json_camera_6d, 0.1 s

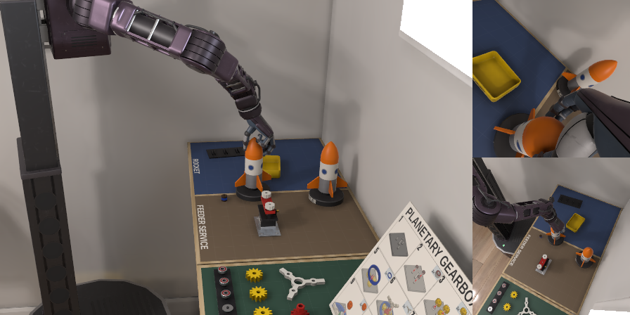R 54 -24 1717, -29 87 40, 95 22 22, 43, tips 11 12 104, 20 68 105, 5 68 105, -9 35 47, -18 35 43. Base. Camera 873, 1 -90 -44
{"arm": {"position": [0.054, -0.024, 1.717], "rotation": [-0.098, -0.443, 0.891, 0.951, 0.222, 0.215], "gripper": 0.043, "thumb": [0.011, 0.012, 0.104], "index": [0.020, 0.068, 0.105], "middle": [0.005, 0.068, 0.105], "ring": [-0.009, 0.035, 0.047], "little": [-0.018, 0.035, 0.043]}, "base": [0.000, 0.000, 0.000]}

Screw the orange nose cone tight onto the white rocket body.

{"arm": {"position": [0.054, -0.022, 1.717], "rotation": [-0.042, -0.441, 0.897, 0.954, 0.248, 0.166], "gripper": 0.029, "thumb": [0.015, 0.042, 0.096], "index": [0.018, 0.053, 0.103], "middle": [0.004, 0.053, 0.101], "ring": [-0.009, 0.035, 0.047], "little": [-0.018, 0.035, 0.043]}, "base": [0.000, 0.000, 0.000]}
